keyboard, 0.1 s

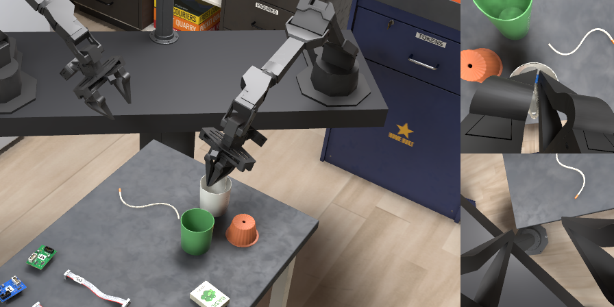R -183 1149 1488, 47 86 -17, -51 11 -86, 66. L 52 1213 1313, -30 92 -25, -67 -2 74, 3. Camera 1309, 5 65 76, 100 -8 0

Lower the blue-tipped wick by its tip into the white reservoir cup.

L> d1 f9 i1 l1 x3
